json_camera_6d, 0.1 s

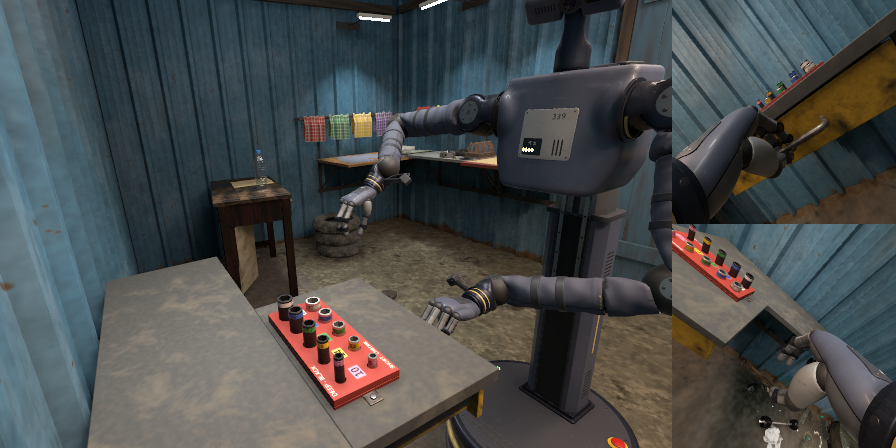R 47 21 1019, -16 98 14, -80 -4 -59, 40, tips 15 19 124, 23 74 125, 7 74 125, -10 40 66, -22 39 59. L 191 253 774, -58 81 -12, 65 54 54, 0, tips 15 -38 123, 25 -47 123, 5 -45 121, -10 -43 56, -22 -41 51. Base. Camera 1207, -5 -95 -29
{"right": {"position": [0.047, 0.021, 1.019], "rotation": [0.572, 0.210, -0.793, -0.805, -0.044, -0.592], "gripper": 0.040, "thumb": [0.015, 0.019, 0.124], "index": [0.023, 0.074, 0.125], "middle": [0.007, 0.074, 0.125], "ring": [-0.010, 0.040, 0.066], "little": [-0.022, 0.039, 0.059]}, "left": {"position": [0.191, 0.253, 0.774], "rotation": [-0.498, -0.233, 0.835, 0.648, 0.539, 0.538], "gripper": 0.000, "thumb": [0.015, -0.038, 0.123], "index": [0.025, -0.047, 0.123], "middle": [0.005, -0.045, 0.121], "ring": [-0.010, -0.043, 0.056], "little": [-0.022, -0.041, 0.051]}, "base": [0.000, 0.000, 0.000]}

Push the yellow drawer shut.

{"right": {"position": [0.048, 0.021, 1.020], "rotation": [0.572, 0.210, -0.793, -0.805, -0.045, -0.592], "gripper": 0.041, "thumb": [0.015, 0.019, 0.124], "index": [0.024, 0.074, 0.126], "middle": [0.007, 0.074, 0.125], "ring": [-0.010, 0.041, 0.065], "little": [-0.021, 0.039, 0.059]}, "left": {"position": [0.191, 0.248, 0.774], "rotation": [-0.496, -0.233, 0.836, 0.649, 0.541, 0.535], "gripper": 0.000, "thumb": [0.014, -0.038, 0.123], "index": [0.025, -0.047, 0.122], "middle": [0.005, -0.045, 0.122], "ring": [-0.011, -0.043, 0.055], "little": [-0.021, -0.041, 0.051]}, "base": [0.000, 0.000, 0.000]}
